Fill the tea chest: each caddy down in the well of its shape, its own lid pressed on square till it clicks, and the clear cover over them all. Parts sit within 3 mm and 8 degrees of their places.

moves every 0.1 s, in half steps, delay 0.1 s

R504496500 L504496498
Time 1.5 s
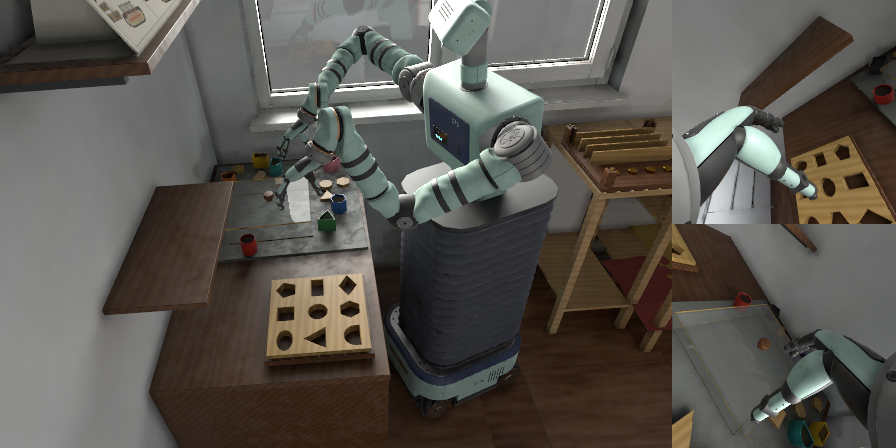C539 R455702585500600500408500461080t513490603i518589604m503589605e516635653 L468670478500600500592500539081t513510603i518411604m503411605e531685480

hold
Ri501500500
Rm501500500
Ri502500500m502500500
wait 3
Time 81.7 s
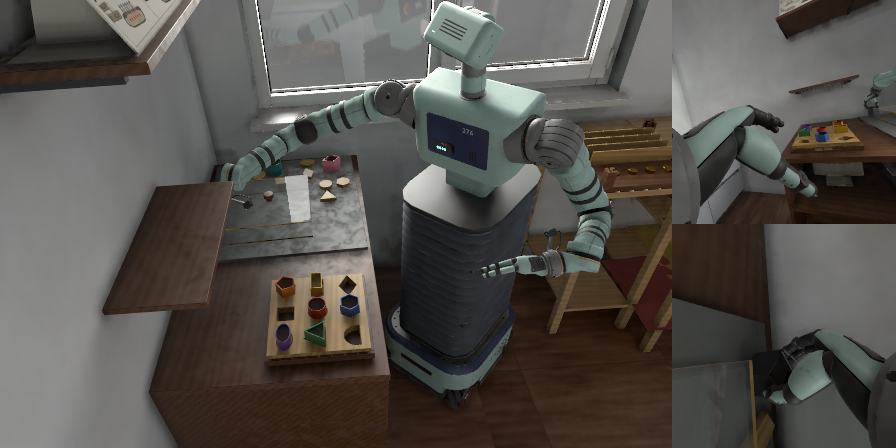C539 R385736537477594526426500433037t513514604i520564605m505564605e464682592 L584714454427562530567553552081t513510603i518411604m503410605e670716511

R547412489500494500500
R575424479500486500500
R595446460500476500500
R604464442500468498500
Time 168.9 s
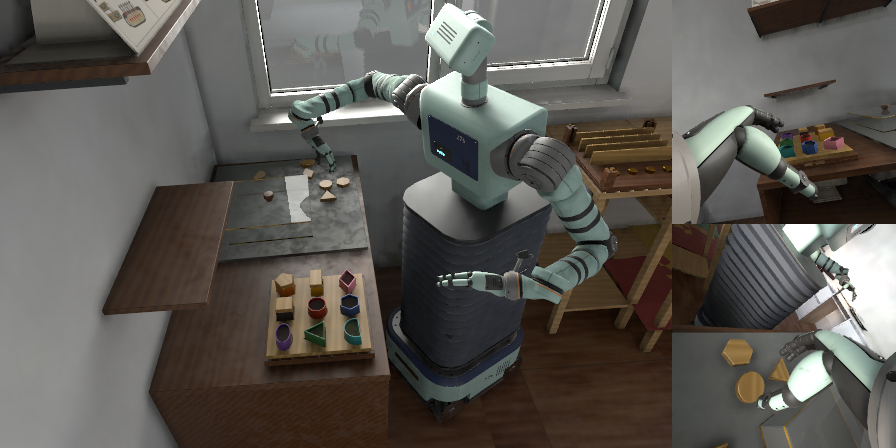C539 R476731607501600499563499422062t513502604i520576606m506576605e524676652 L558714446438562549578553532081t513510603i518411604m503410605e656717477

R500542498
R502520500
R502502500
hold
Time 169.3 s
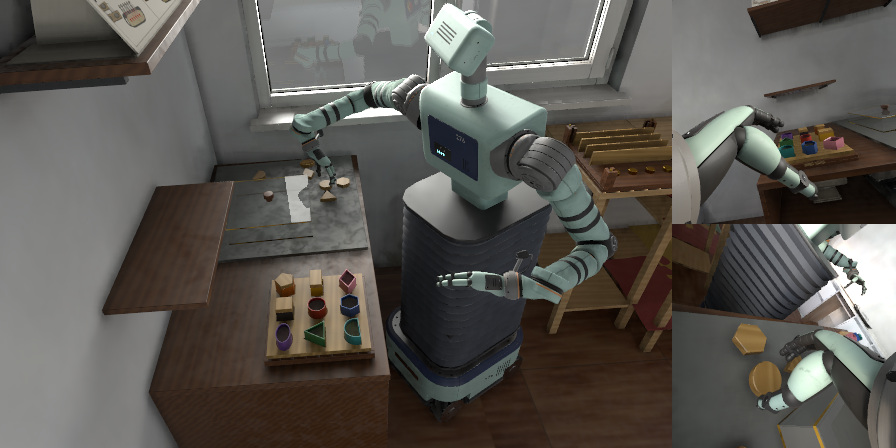C539 R476742607501600500563500422062t513502604i520576606m506576605e524683649 L558714446438562549578553532081t513510603i518411604m503410605e656717477

hold
R502502500
R500510500
R500514500
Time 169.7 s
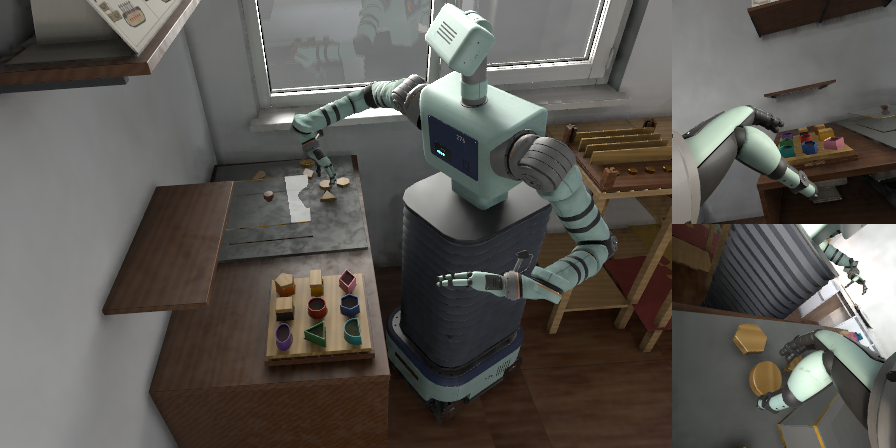C539 R476742607500600500563500422062t513502604i520576606m506576605e524683649 L558714446438562549578553532081t513510603i518411604m503410605e656717477

R502516500
R502514500500500502500
R502512500t500503500i500498500m500497500
R502506498t500509500i500493500m500491500
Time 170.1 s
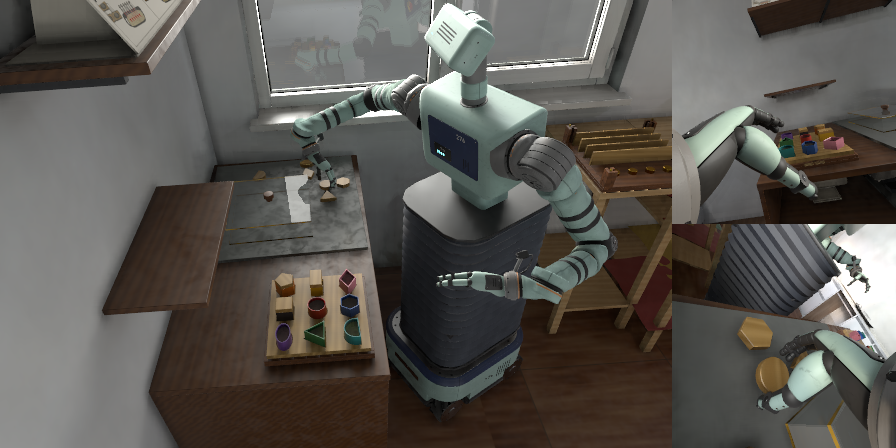C539 R475746607500600500563500422062t513502604i520576606m506576605e524686648 L558714446438562549578553532081t513510603i518411604m503410605e656717477

R502502498t500513500i500489500m500488500
Rt500512500i500489500m500488500
Rt500505500i500491500m500498500
Rt501513498i500496499m499494498
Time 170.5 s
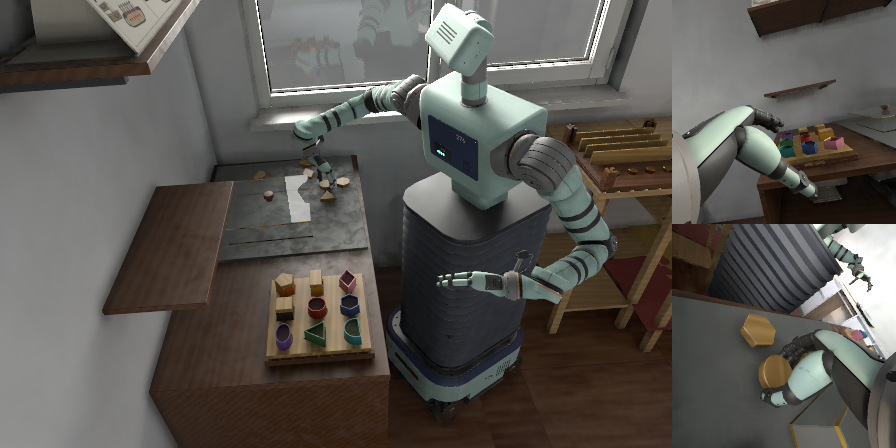C539 R476748607500600500563500422044t513510605i520567606m506567605e524687648 L558714446438562549578553532081t513510603i518411604m503410605e656717477

Rt502528493i499490498m499488496
R500494500t504539487i498484496m499482494
R502476496t503537488
R503456488500502500500t503538486i498479495m500478493
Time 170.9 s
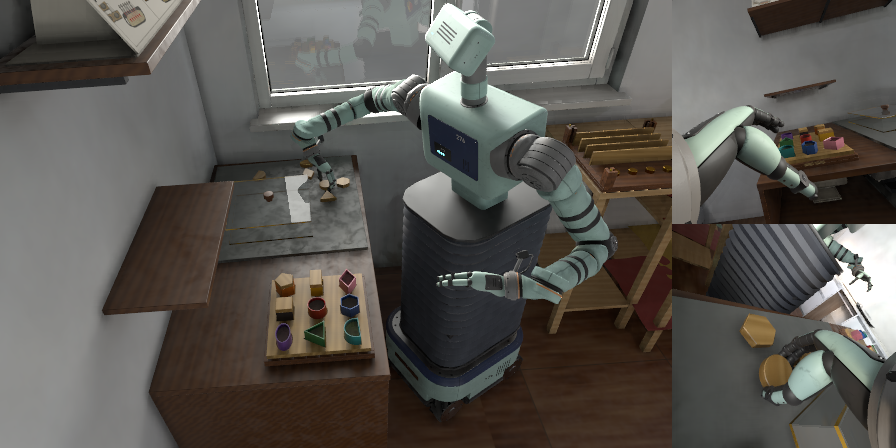C539 R475748607500600500563500422041t513513604i520567605m505567605e524687648 L558714446438562549578553532081t513510603i518411604m503410605e656717477

R500448460500508500500e494482506
R499450426500514500500e484494497
R498454398498518500500e473502488
R497458380498522500500t503536487i498481496m499480494e463508482
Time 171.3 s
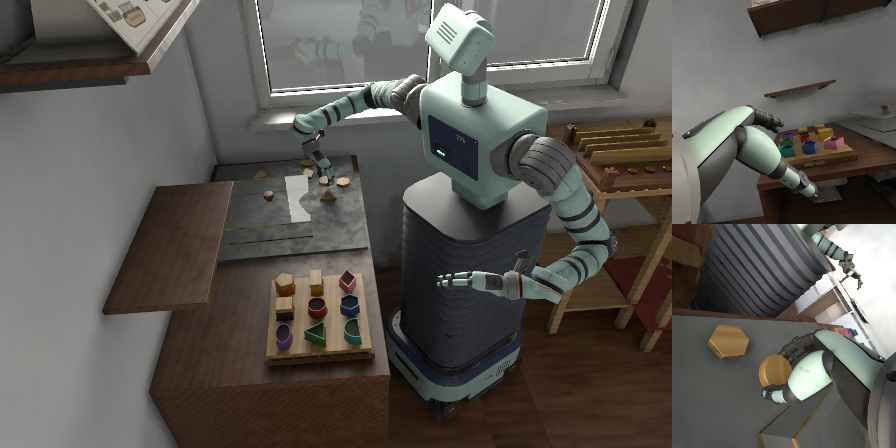C539 R475738598499600501558501419041t513513604i520567605m505567605e522683649 L558714446438562549578553532081t513510603i518411604m503410605e656717477

R498460376498524500500t503535488i498482496m499481494e452512473
R498462374498524500500t502533490i498483497m500481495e444512466
R498462372498524500500t502532490m500482495e439516456
R498464372496524500500i498484497e435522446
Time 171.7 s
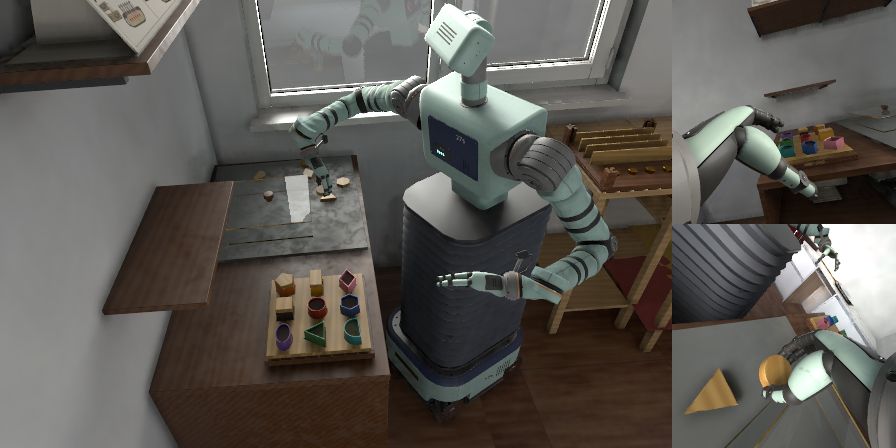C539 R475730571500600501543501410041t513513604i521567605m505567605e511685643 L558714446438562549578553532081t513510603i518411604m503410605e656717477

R498470372496524500500t502531491e432526436
R498476370498524502500t502530491m500483495e433530424
R496482368498524502500e437536410
R498490368496524500500e444538400
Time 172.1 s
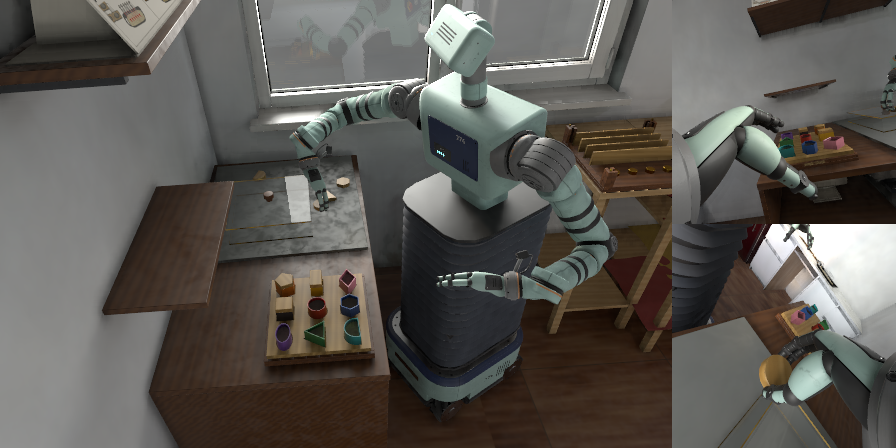C539 R474724543500600502526501404041t513513604i520567605m505567605e496690629 L558714446438562549578553532081t513510603i518411604m503410605e656717477

R498494368496524502500e453538391
R498496368498524502500e461534383
R498496366498526502500t503532491m500482495e469528378
R498498366498526502500e478522374
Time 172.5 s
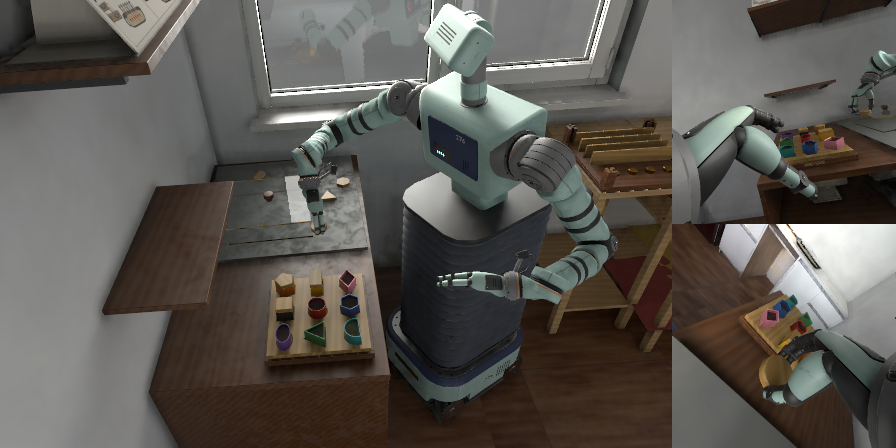C539 R473723514501600501509501400041t513513604i520567605m505567605e485697605 L558714446438562549578553532081t513510603i518411604m503410605e656717477

R498500368498524502500e488516375
R498502368498524502500e498508374
R498504370498524502500e508502374
R498504374498524502500
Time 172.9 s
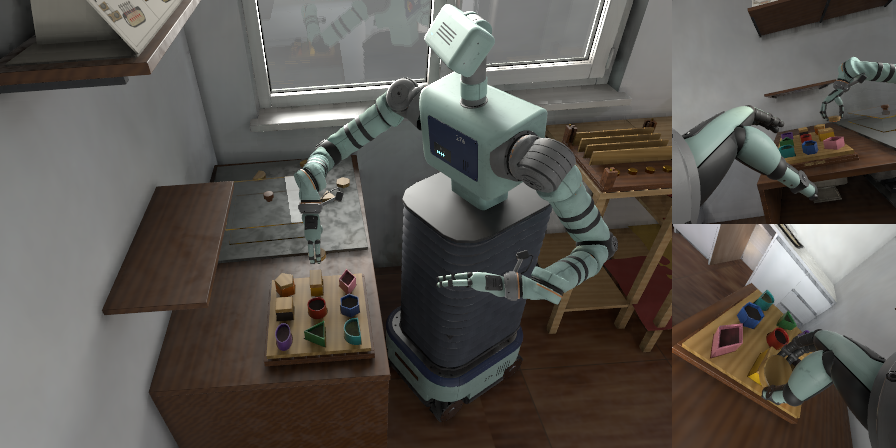C539 R473724484501600501490501401041t513512604i521566605m506567605e482700576 L558714446438562549578553532081t513510603i518411604m503410605e656717477

R499508388498522502500
R500514408498518504500
R500522440498510504500
R502528472498506502500
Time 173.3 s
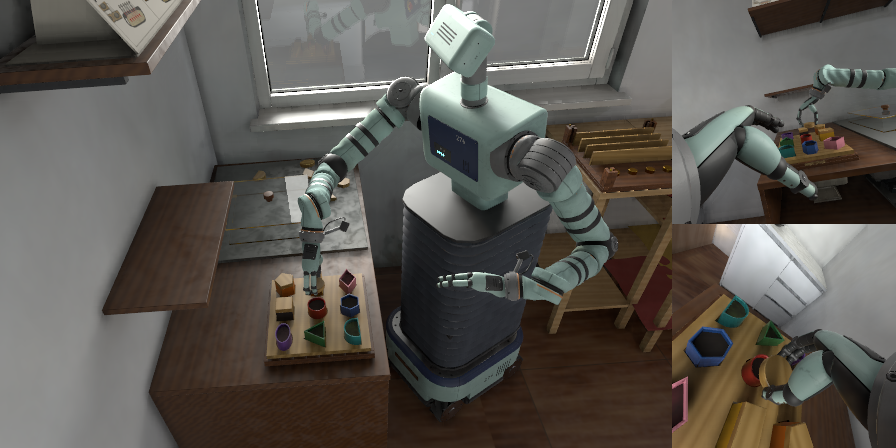C539 R472727459501600501474501403041t513512604i521566605m506567605e486697553 L558714446438562549578553533081t513510603i518411604m503410605e656717478

R500518492
hold
hold
R502498502500500502500
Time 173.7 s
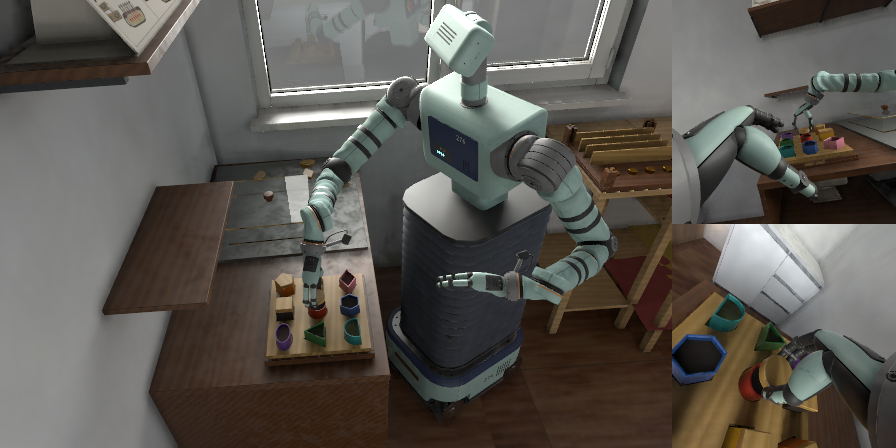C539 R472731455501600500471500404041t513512604i521566605m506567605e488698549 L558714446438562549578553532081t513510603i518411604m503410605e656717478

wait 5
R500496504
hold
hold
hold
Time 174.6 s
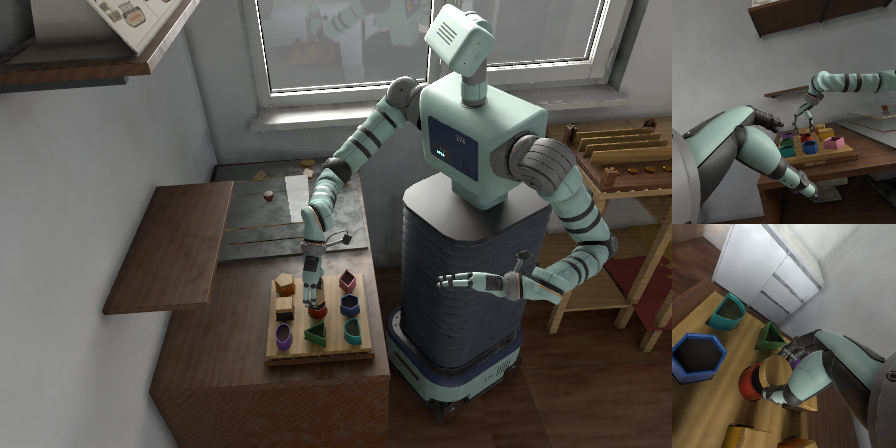C539 R472731455500600500471500404041t513512604i521566605m506567605e488698550 L558714446438562549578553532081t513510603i518411604m503410605e656717478

R502500502
R502504502
R502506504
R500506504
R500506504
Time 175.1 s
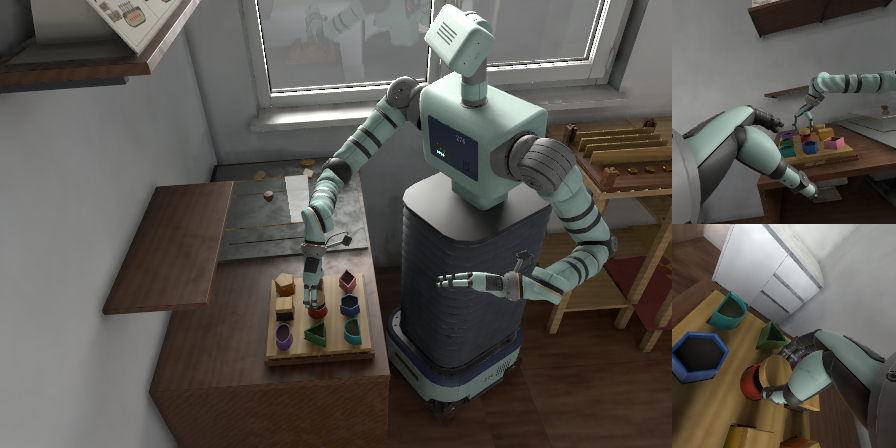C539 R473732455500600500471500404041t513512604i521566605m506567605e489699550 L558714446438562549578553533081t513510603i518411604m503410605e656717478

R502506502
R502508502
R500508502
R500506502
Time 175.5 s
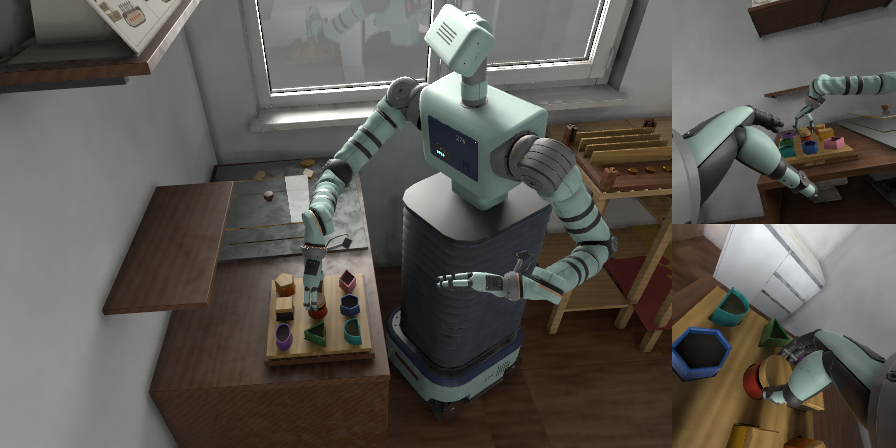C539 R472735455500600500471500404041t513512604i521566605m506567605e489699550 L558714446438562549578553532081t513510603i518411604m503410605e656717478

R502506502t504531491i497484497m500483495
R502508502
R500508504
R500512504t504533490m500482495
